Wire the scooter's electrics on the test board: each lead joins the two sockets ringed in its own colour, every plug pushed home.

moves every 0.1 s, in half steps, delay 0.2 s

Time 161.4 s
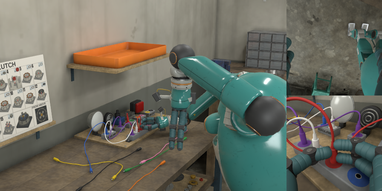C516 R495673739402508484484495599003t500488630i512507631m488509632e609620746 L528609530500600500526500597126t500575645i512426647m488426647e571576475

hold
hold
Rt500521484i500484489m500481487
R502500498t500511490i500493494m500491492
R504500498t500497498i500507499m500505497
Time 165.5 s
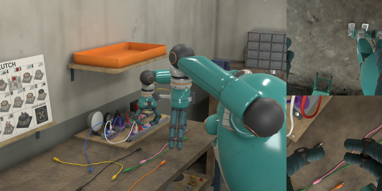C516 R504664705501600494598500518027t500477629i512522631m488521631e572611739 L528609530499600500526500597126t500575645i512426647m488426647e571577475

R486526467486530499500
R490528469492520500500
R495518480496510502500
R498508494
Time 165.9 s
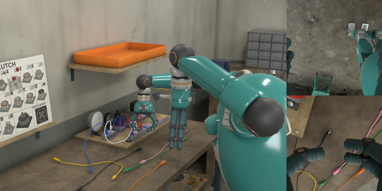C516 R501669697499599483600500495027t500477629i512522631m488521631e570616737 L528609530500600500526500597126t500575645i512426647m488426647e571577475

R500502502500502500500
hold
R500500500
hold
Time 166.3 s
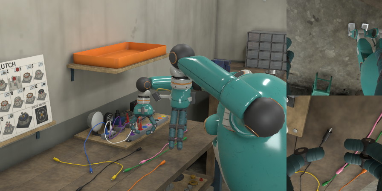C516 R500670697499598483600500493027t500477629i512522631m488521631e570617737 L528609530500600500526500597126t500575645i512426647m488426647e571577475

B501504504
B504510510
B507516517
B509522523
B510527527
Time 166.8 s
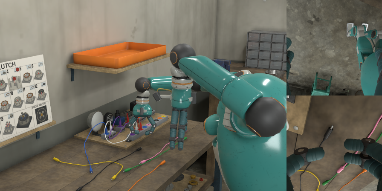C516 R497670693499598482600500495027t500477629i512522631m488521631e563617732 L528608527499600500524500597126t500575645i512426647m488426647e572577471

B512531531
B513533534
B513534535
B512533534
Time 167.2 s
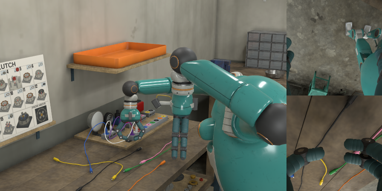C516 R482670671501598483600500504027t500477629i512522631m488521631e544617716 L527609509499600500515500599126t500575645i512426647m488426647e577577457

B511531532
B511528529
B509524524
B507518519
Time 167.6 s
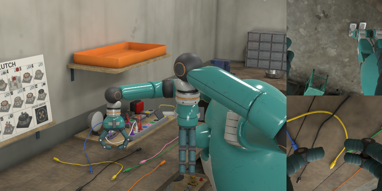C516 R467670645503598483599500514027t500477629i512522631m488521631e524617696 L529609488499600500505500600126t500575645i512426647m488426647e584577442

B505512513
hold
hold
hold
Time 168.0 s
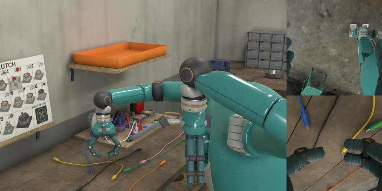C516 R461670631504599483598500519027t500477629i512522631m488521631e517617688 L530609477499600500499500600126t500575645i512426647m488426647e587577436

hold
hold
R476508507
R451516517
